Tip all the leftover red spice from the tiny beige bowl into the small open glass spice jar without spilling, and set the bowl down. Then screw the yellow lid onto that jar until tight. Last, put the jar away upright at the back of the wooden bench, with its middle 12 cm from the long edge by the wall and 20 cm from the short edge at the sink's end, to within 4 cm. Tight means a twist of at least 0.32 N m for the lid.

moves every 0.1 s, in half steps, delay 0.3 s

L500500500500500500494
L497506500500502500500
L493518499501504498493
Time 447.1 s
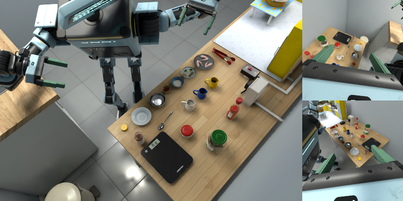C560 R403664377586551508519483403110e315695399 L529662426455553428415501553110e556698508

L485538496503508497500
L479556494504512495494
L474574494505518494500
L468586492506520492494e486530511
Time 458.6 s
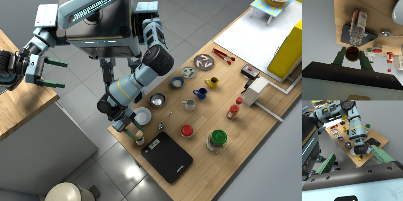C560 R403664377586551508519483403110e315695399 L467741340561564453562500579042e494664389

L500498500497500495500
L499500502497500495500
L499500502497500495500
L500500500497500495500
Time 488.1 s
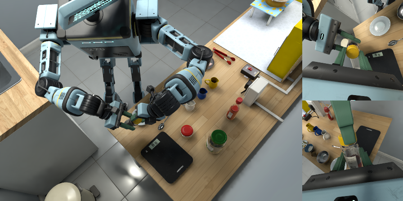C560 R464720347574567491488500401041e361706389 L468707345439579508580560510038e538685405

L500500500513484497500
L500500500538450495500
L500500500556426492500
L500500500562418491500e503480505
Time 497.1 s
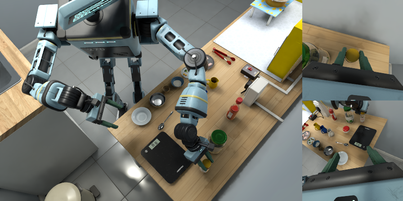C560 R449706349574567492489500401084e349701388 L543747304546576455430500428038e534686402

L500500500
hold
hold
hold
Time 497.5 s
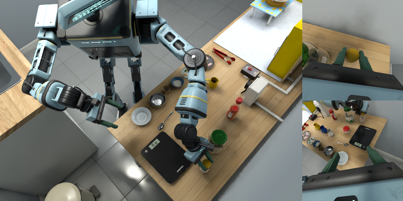C560 R449705349574567492489500401084e349701388 L544748304546576454430500428038e534686402

hold
hold
L500500500500500500532
hold
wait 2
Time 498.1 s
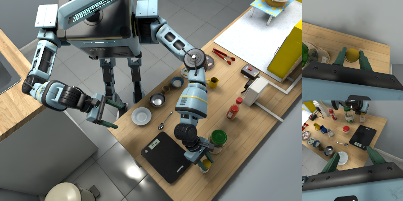C560 R449706349574567492489500401084e349701388 L544748304546576455430500428038e534686402

hold
L496490505
L490478510
L479456519
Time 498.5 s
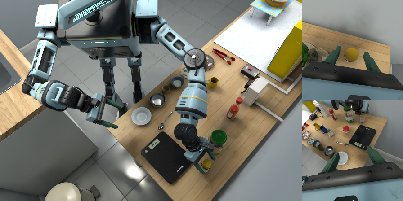C560 R449706349574567492489500401084e349701388 L544748304546576455430500428070e534686402

L472438528
L469426532
L469428532
L474442525
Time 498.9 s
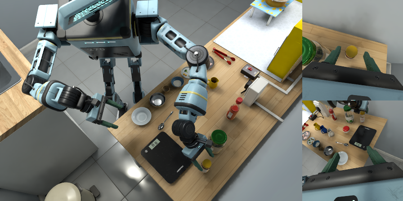C560 R449706349574567492489500401084e349701388 L540741307546576454430499428070e536684404

L482460516
L491480508
hold
hold
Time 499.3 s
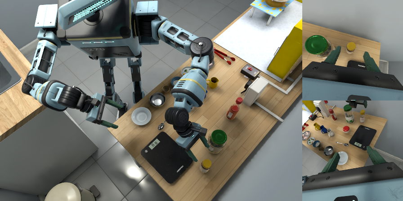C560 R449706349574567492489500401084e349701388 L534727313546576454430500428070e540677408

hold
L500500500
hold
hold
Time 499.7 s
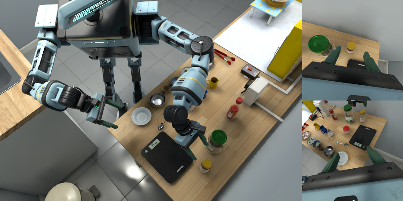C560 R449706349574567492489500401084e349701388 L534726314546576455430500428070e541676409

hold
hold
hold
hold
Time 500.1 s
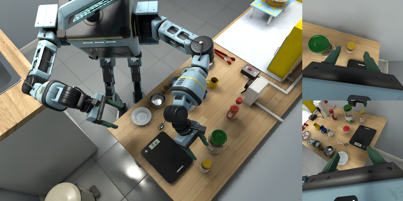C560 R449706349574567492489500401084e349701388 L534726314546576455430500428070e541676409

hold
hold
hold
hold
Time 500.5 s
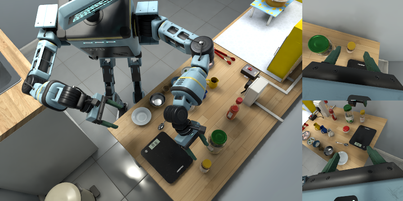C560 R449706349574567492489500401084e349701388 L534726314546576455430500428070e541676409

done
